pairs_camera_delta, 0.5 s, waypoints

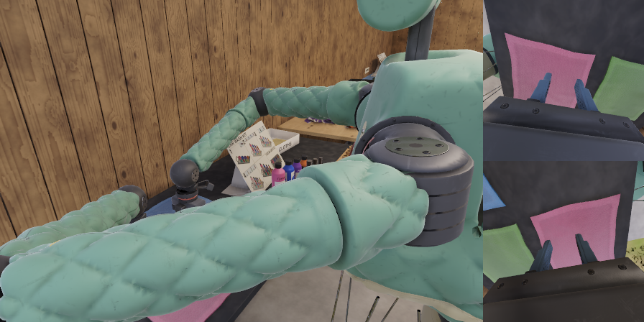R -163 229 1063, 5 92 39, 80 19 -56, 46. L -280 297 917, 5 92 39, -81 -19 56, 46. Base. Camera 774, -5 -92 -39

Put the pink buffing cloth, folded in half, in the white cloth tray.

R: position x=+34 y=+94 z=+21 rotation rx=-0.1 ry=+0.0 rz=-0.1 | L: position x=+34 y=+94 z=+20 rotation rx=+0.0 ry=+0.0 rz=-0.1 | base forward=+0 left=+0 turn_left=+0.0
